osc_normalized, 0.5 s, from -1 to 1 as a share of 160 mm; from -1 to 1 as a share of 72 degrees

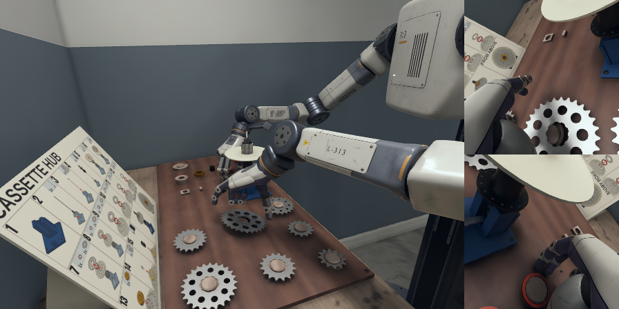R 599 -85 849, 1 1 -100, 57 82 1, 54, tips 15 12 124, 24 81 125, 7 82 125, -10 40 66, -21 39 59. L 534 181 879, 6 0 -100, -94 35 -6, 96, tips 16 13 123, 25 -134 107, 4 -130 119, -10 -40 66, -22 -39 59. Base. Camera 488 693 1210, 13 -93 -34, -99 -13 -5

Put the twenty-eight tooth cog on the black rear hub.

[0.000, 0.000, 0.000, 0.000, 0.000, 0.000, -0.13, 0.000, 0.000, 0.000, 0.000, 0.000, 0.000, 0.000, 0.000, 0.000, 0.000, 0.000, 0.000, 0.000, 0.000, 0.000, -0.009, 0.009, 0.001, 0.081, -0.019, -0.278, -1.00, 0.000, 0.000, 0.000, 0.000, 0.000, 0.000, 0.000, 0.000, 0.000, 0.000, 0.000, 0.000, 0.000, 0.000, 0.000, 0.000, 0.000, 0.000]
